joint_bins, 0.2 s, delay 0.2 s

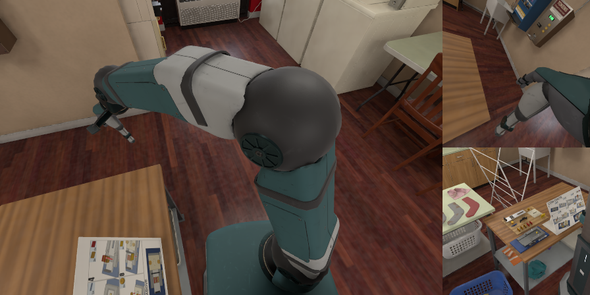R joints -50 16 98 29 -1, 420 456 368, 0 0 -100, 63 77 0, 96, tips 15 -12 123, 21 106 124, 4 106 125. Torso joints 684. Base. Head -4 55. Camera 12 168 826, 58 -4 -82, -7 -100 0

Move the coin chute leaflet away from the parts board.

111 124 136 124 128 255 128 128 128 128 128 128 128 128 128 128 128 128 128 128 128
